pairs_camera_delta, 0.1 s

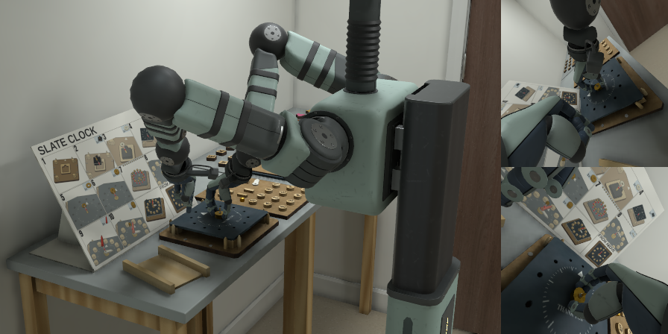R -74 111 1733, 0 94 34, -70 -24 67, 21, tips 14 22 104, 20 55 105, 5 56 105, -9 36 47. L -141 94 1601, -1 94 34, -6 34 -94, 0, tips 18 -37 67, 14 -41 105, 5 -36 62, -8 -34 55. Base. Camera 741, 0 -94 -34

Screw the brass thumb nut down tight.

R: position x=+0 y=+0 z=+0 rotation rx=+0.1 ry=-0.1 rz=-0.1 grip=+1 thumb thumb_x=+0 thumb_y=-1 thumb_z=+0 index index_x=+0 index_y=+0 index_z=+0 middle middle_x=+0 middle_y=+1 middle_z=+0 ring ring_x=+0 ring_y=-1 ring_z=+1 | L: position x=+0 y=+0 z=+0 thumb thumb_x=+0 thumb_y=+0 thumb_z=+0 index index_x=+0 index_y=+0 index_z=+1 middle middle_x=+0 middle_y=+0 middle_z=+0 ring ring_x=+0 ring_y=+0 ring_z=+0 | base forward=+0 left=+0 turn_left=+0.0
